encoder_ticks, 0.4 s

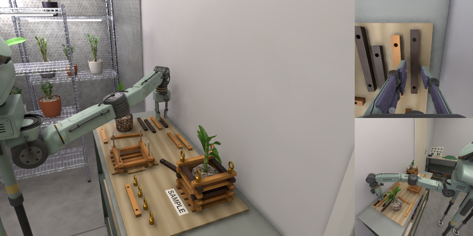R joints -11 103 -94 32 100 -99 -46, 844 321 875, 0 0 -100, 100 0 0, 30. Torso joints 557. Base. Camera 396 -921 1454, 37 84 -41, 92 -39 2
1919,3224,981,2407,3191,916,1519,30,557,0,0,2048

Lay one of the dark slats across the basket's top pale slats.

1923,3206,982,2419,3181,933,1526,30,557,0,0,2048
